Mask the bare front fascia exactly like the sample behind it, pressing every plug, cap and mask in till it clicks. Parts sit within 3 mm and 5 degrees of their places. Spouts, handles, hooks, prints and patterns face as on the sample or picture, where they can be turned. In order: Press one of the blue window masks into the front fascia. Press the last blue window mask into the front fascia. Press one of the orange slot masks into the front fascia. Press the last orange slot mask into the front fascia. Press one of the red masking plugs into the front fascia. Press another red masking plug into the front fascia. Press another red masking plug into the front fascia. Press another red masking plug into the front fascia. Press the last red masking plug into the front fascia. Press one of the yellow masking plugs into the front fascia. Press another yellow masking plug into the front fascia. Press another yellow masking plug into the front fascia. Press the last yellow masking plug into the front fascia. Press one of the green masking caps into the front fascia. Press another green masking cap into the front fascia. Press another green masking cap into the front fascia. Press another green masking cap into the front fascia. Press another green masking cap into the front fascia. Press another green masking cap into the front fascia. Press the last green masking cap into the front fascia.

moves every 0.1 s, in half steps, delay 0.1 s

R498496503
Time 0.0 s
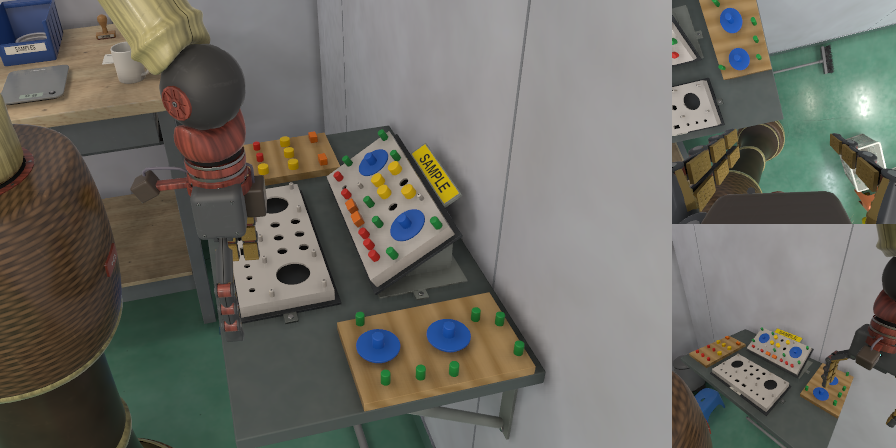C536 R464636404501600500506500400132e402490440

B501495500
B503483500
B505468500
B507460500
R500502484 B507460500
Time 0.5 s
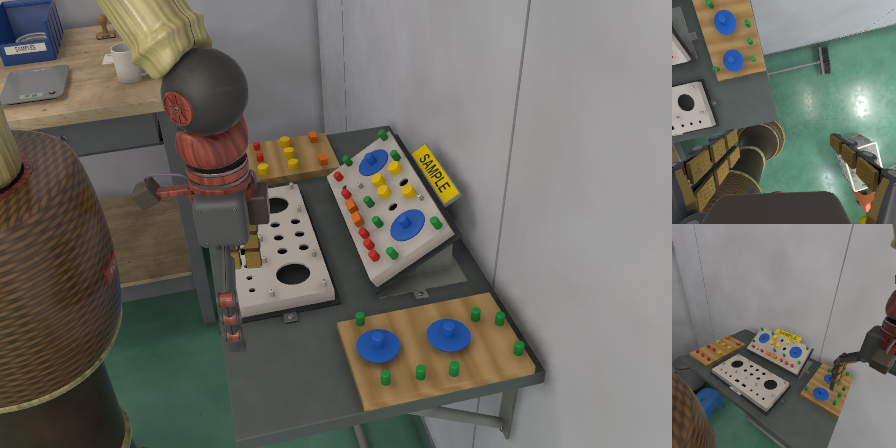C536 R466635396501600499506499400132e403490434

B505469500
B503485500
hold
hold
hold
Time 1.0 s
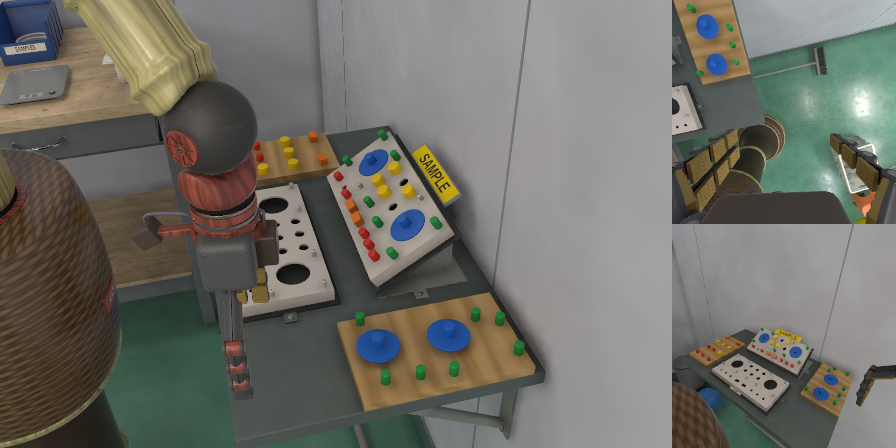C536 R469635385500600500506500400132e406489422

hold
hold
hold
hold
hold
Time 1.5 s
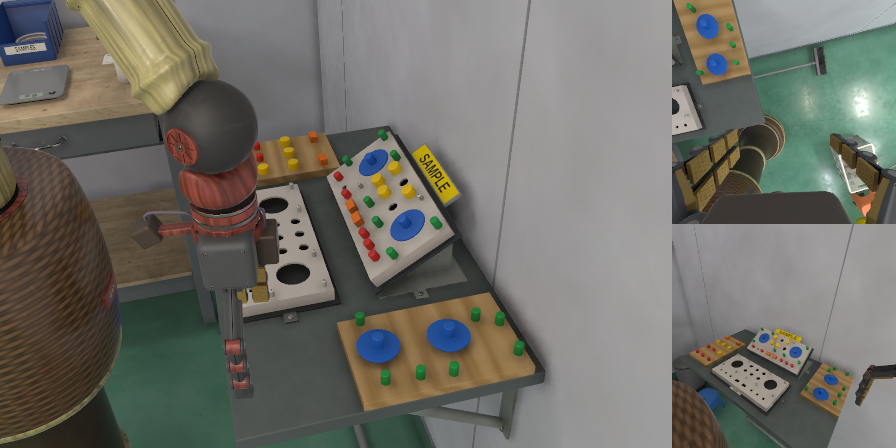C536 R469636384500600500506500400132e407490421

hold
R503486512500500500460
R512476520500500500460
R523474536500498500460
R532480553
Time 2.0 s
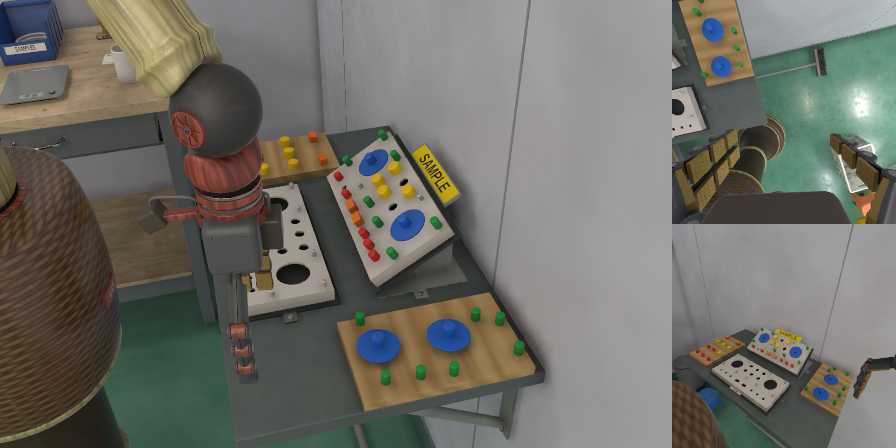C536 R471633388501600500506500400132e406489423

R542486569500500500460
R549490580500500500460
R552494582500498500460
R554496583501498498460
R553500585501500498460
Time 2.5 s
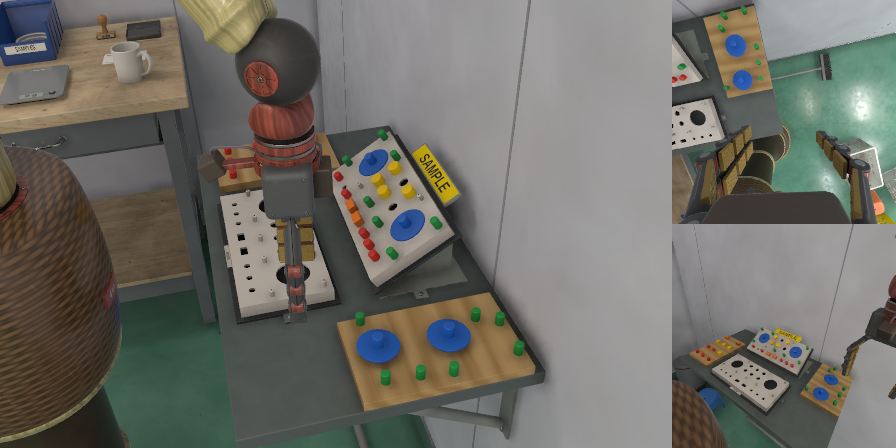C536 R484631407500600499507499400095e411489431

R551508584501500498460
R549526580501498498460
R547542573501498498460
R542560566503498500467
R537570557
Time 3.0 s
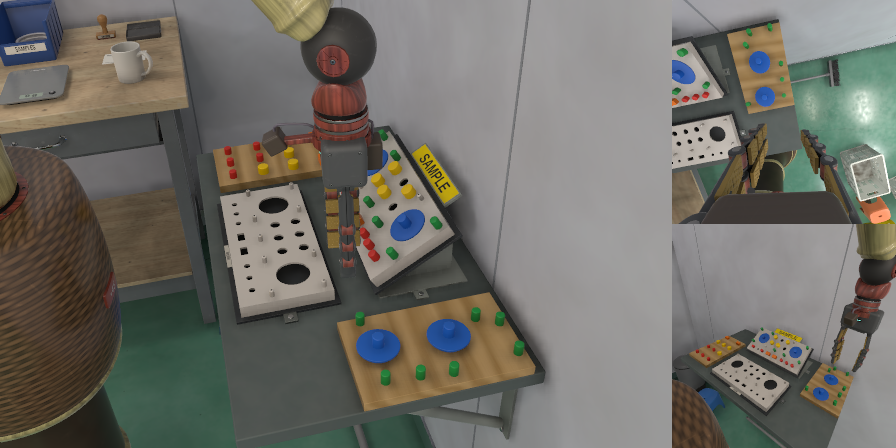C536 R498638428500600499508499400049e421495439

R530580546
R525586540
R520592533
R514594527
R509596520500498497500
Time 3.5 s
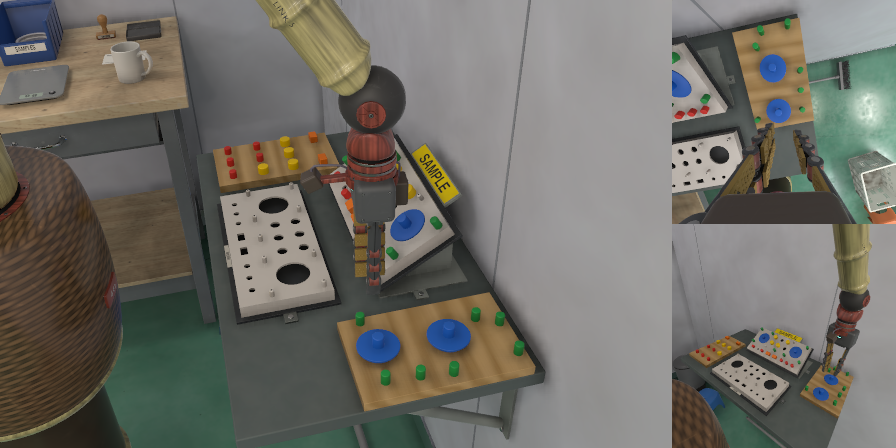C536 R506661440499600500508500400030e437510444

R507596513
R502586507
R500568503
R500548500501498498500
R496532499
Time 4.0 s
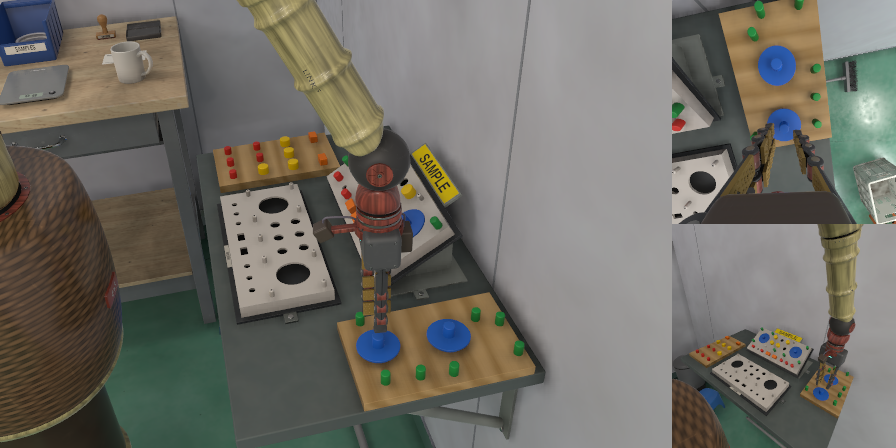C536 R508684444500600500509500400030e448526446

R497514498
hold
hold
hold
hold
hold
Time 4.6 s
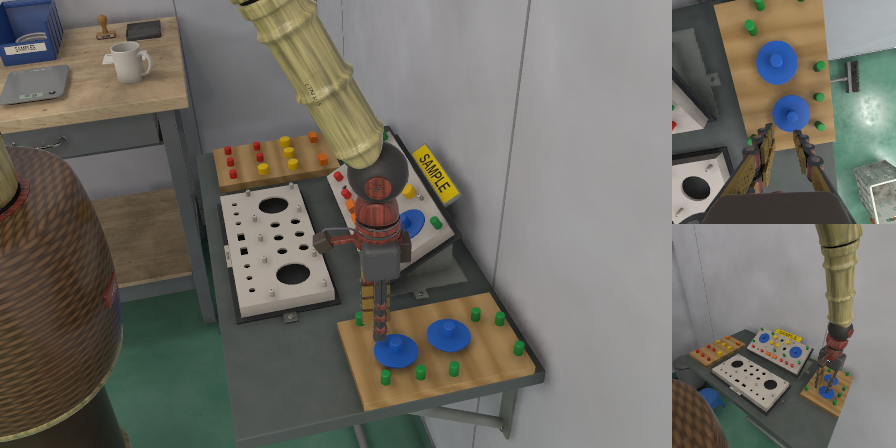C536 R508687444500600500510500400030e450530446

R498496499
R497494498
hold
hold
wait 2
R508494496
